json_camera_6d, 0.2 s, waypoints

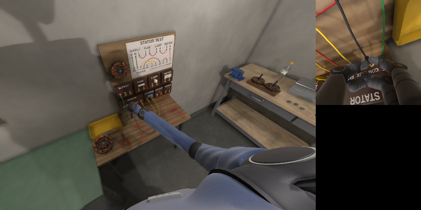R -255 35 1083, -28 6 96, -96 -5 -28, 0, tips 0 -10 173, 15 10 173, -15 -25 120. Base. Head -20 45. Camera 931, 0 -70 -71
{"arm": {"position": [-0.255, 0.035, 1.083], "rotation": [-0.030, 0.997, -0.074, -0.960, -0.050, -0.275], "gripper": 0.000, "thumb": [0.000, -0.010, 0.173], "index": [0.015, 0.010, 0.173], "middle": [-0.015, -0.025, 0.120]}, "base": [0.000, 0.000, 0.000], "head": [-0.342, 0.792]}

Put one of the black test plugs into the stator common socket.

{"arm": {"position": [-0.262, 0.024, 1.092], "rotation": [-0.033, 0.997, -0.073, -0.960, -0.052, -0.274], "gripper": 0.000, "thumb": [0.000, 0.009, 0.161], "index": [0.015, -0.010, 0.163], "middle": [-0.015, -0.025, 0.120]}, "base": [0.000, 0.000, -0.001], "head": [-0.333, 0.790]}
